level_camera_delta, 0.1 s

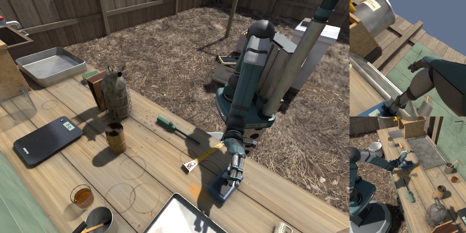R 208 529 267, -26 58 -77, -19 -82 -55, 96, tips 15 -12 123, 21 106 124, 4 106 125. Camera 1495, 4 70 72, 100 -5 0

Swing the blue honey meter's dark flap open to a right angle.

R495487496500501500500t500500500i500500500m500500500
